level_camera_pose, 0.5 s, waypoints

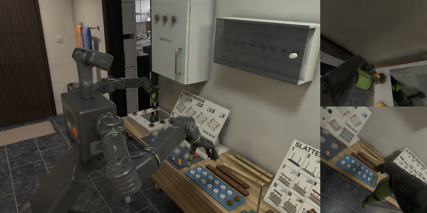R 165 624 923, -1 100 0, 84 1 55, 96, tips 15 -12 123, 21 106 124, 4 106 125, -13 107 122, -28 104 102. L -41 752 1883, 1 100 1, -52 1 -85, 2, tips 15 -34 124, 16 -57 125, 6 -45 64, -10 -42 57, -21 -41 52. Base. Camera 831, 0 38 92, 100 0 0
R541656481499600500584501555096t500500500i500500500m500500500r500500500l500500500 L490688721501600501448501415002t500500500i500500500m500500500r500500500l500500500 B500500500

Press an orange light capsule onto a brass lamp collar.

L490690721501600502448502415000t501493498i501506497l501501501
